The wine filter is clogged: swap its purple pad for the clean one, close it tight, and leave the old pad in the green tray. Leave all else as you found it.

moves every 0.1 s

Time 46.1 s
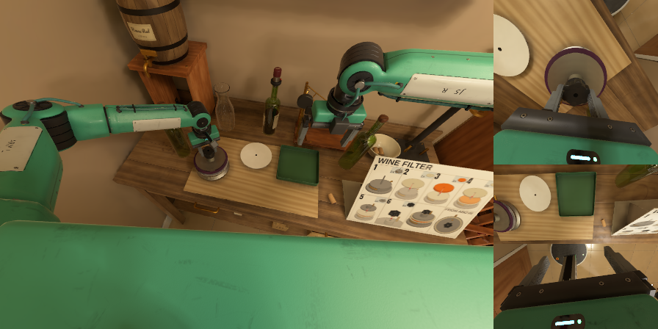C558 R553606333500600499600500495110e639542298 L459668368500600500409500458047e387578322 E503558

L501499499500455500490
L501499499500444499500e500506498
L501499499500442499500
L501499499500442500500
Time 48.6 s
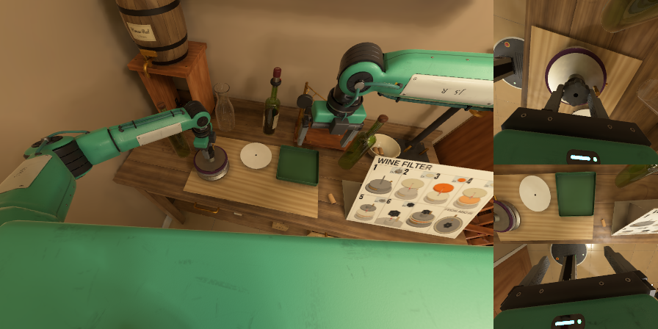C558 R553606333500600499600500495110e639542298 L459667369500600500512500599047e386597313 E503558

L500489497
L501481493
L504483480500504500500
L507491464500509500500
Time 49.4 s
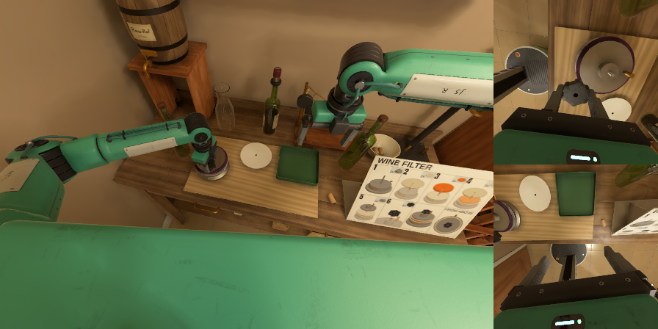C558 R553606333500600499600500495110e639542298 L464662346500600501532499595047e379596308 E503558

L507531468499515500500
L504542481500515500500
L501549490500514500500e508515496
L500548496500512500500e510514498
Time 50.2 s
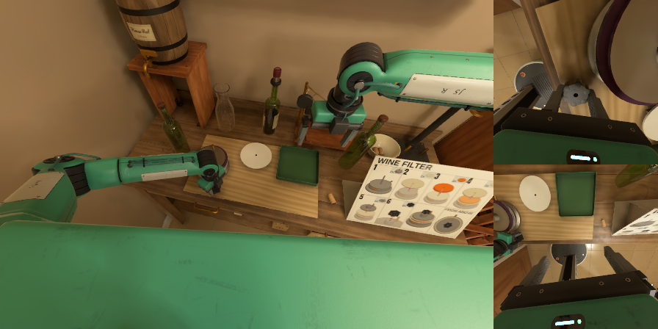C558 R553606333500600499600500495110e639542298 L466692337500600500560500580047e384607305 E503558

L500506499
L499502499500500500519
hold
hold
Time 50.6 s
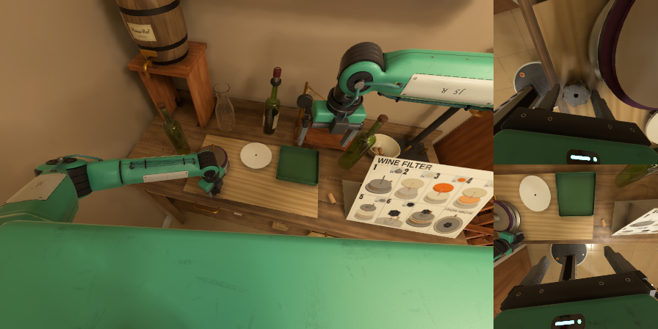C558 R553606333500600499600500495110e639542298 L466694337500600500560500580066e385608305 E503558

hold
hold
hold
L500484499500502500500
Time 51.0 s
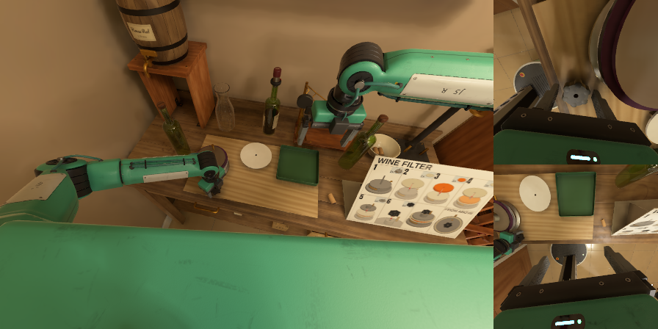C558 R553606333500600499600500495110e639542298 L466694336500600500560500580066e385608304 E503558

L500468499500506500500
L500456500500521500500
L500454501500537500500e492470515
L499455505500546500500e494466517
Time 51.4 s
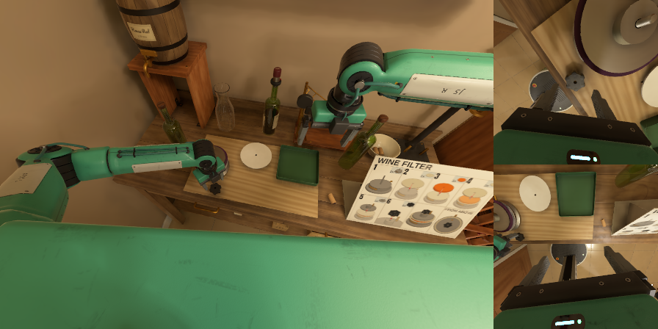C558 R553606333500600499600500495110e639542298 L466676337500600501585500553066e381600308 E503558

L497460510499548500500e496468516
L495470520499547500500e499472514
L493479529500547500500e503476514
L491487538500548500500
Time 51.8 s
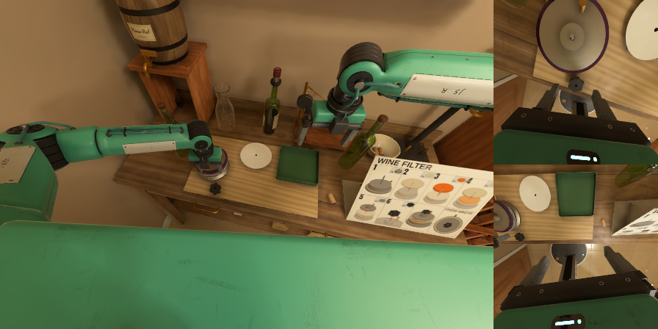C558 R553606333500600499600500495110e639542298 L463665347500600500599500487066e380587313 E503558

L489492543500548501500
L489494546500547500500
L490496544500546500500
L492502531501539500500e511493510
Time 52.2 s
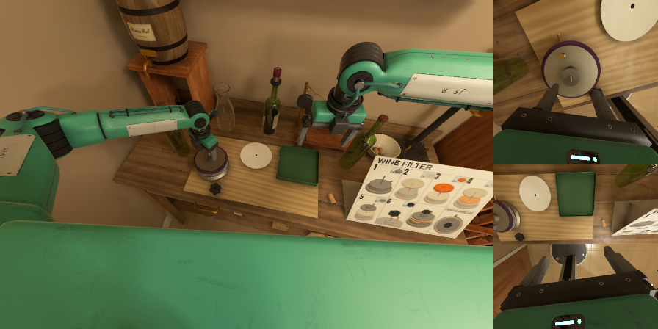C558 R553606333500600499600500495110e639542298 L459663365500600500570500428066e383582318 E503558

L496507517501529500500e509497507
L498506505501516500500
L499502500
hold
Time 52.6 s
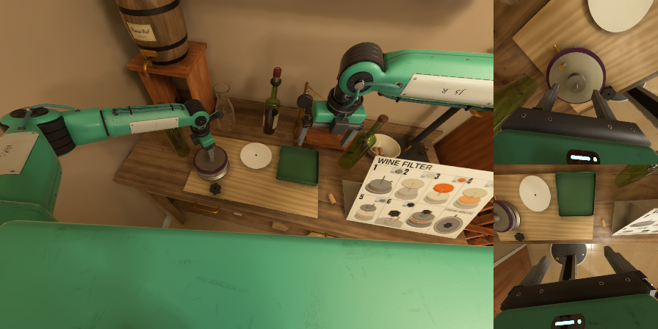C558 R553606333500600499600500495110e639542298 L458666368500600500554500416066e385581319 E503558

hold
L500499499
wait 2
L501511499
L502523500
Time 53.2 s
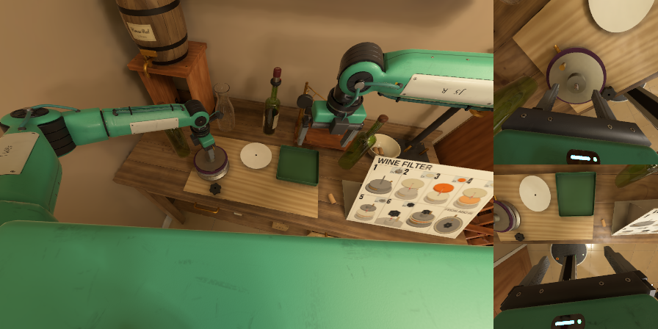C558 R553606333500600499600500495110e639542298 L458667368500600501555500416066e385582320 E503558

L502528499
L501523500500500501500
L500513499
L500504499
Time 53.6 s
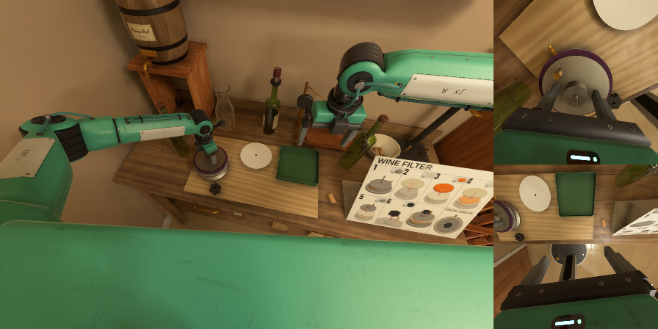C558 R553606333500600499600500495110e639542298 L459677368499600500554500416066e389587320 E503558

L499499498
L499499498500500500460
L499499499500500500460
L500499499500500499460
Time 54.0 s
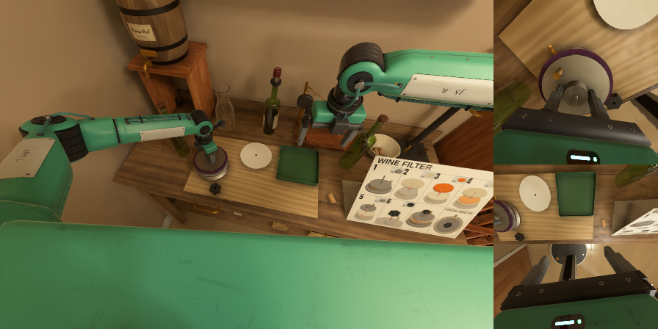C558 R553606333500600499600500495110e639542298 L459677369499600500554500416044e388587320 E503558

L500499499500500500460
L500497499500500500490
L500486499500500499490
L500473499500500499490e494485502
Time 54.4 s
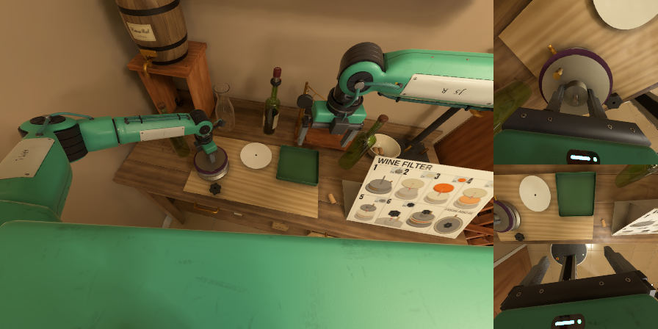C558 R553606333500600499600500495110e639542297 L459675368500600500554500416044e388586319 E503558

L500464500
L502462498
L509468492
L519476485
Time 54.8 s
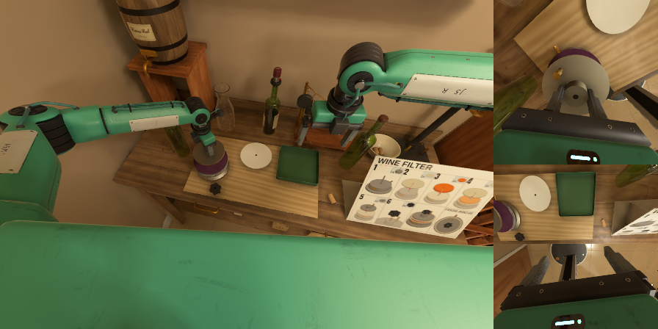C558 R553606333500600499600500495110e639542298 L460662367500600500555500416044e385579320 E503558

L530486476
L539493470
L543498466e524507512
L543499466e526507512
